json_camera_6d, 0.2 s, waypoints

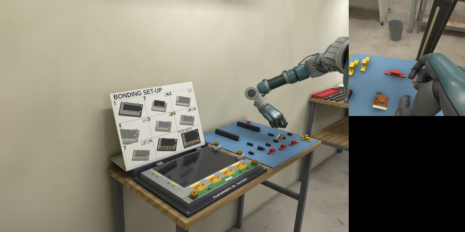R 533 54 1452, 40 77 49, 47 28 -84, 21, tips 16 22 106, 17 72 108, 6 44 75, -10 40 66, -21 39 60. Base. Camera 565, 1 -95 -30
{"arm": {"position": [0.533, 0.054, 1.452], "rotation": [0.785, -0.567, 0.249, 0.470, 0.285, -0.836], "gripper": 0.021, "thumb": [0.016, 0.022, 0.106], "index": [0.017, 0.072, 0.108], "middle": [0.006, 0.044, 0.075], "ring": [-0.010, 0.040, 0.066], "little": [-0.021, 0.039, 0.060]}, "base": [0.000, 0.000, 0.000]}

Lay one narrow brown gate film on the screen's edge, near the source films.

{"arm": {"position": [0.558, 0.057, 1.481], "rotation": [0.693, -0.630, 0.351, 0.610, 0.253, -0.751], "gripper": 0.021, "thumb": [0.016, 0.022, 0.106], "index": [0.017, 0.072, 0.108], "middle": [0.006, 0.043, 0.074], "ring": [-0.010, 0.040, 0.066], "little": [-0.021, 0.039, 0.060]}, "base": [0.000, 0.000, 0.000]}
